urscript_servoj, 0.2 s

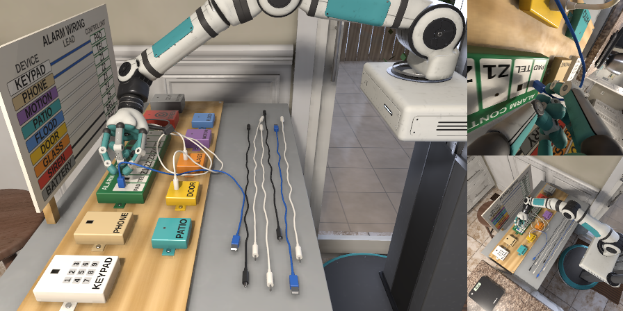R joints 1 70 54 56 68 -82, 768 178 922, 2 77 -64, 60 50 62, 21, tips 0 32 89, 13 -4 147, -3 -8 126, -9 12 146, 17 5 104. Torso joints 734. Base. Camera 472 915 1377, 4 -87 -49, -100 -4 -1
servoj([0.0222, 1.2256, 0.9487, 0.9711, 1.1927, -1.4289])
rq_move(222)
set_thumb([0.000, 0.032, 0.089])
set_index([0.013, -0.004, 0.147])
set_middle([-0.003, -0.008, 0.126])
set_ring([-0.009, 0.012, 0.146])
set_little([0.017, 0.005, 0.104])
set_torso([0.734])
set_base([0.000, 0.000, 0.0000])

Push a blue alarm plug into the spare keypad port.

servoj([0.0433, 1.1241, 1.0310, 0.9686, 1.1967, -1.4282])
rq_move(215)
set_thumb([0.000, 0.028, 0.100])
set_middle([-0.011, -0.015, 0.112])
set_ring([-0.009, 0.012, 0.147])
set_little([0.020, 0.007, 0.094])
set_base([0.000, 0.000, -0.0001])
